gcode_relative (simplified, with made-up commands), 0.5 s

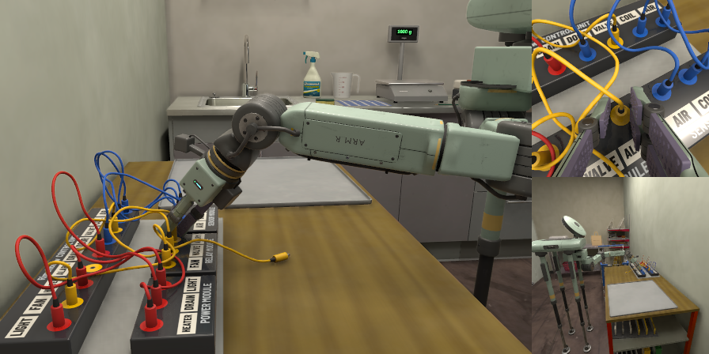R 853 151 72, 57 -33 -75, -50 -86 0, 23. Base. Camera 768 894 357, -9 -96 -27, -100 9 0

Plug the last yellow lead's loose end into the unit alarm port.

G91 G1 X-41.3 Y20.7 Z63.0 A0.9 B1.1 C2.3 S22.7
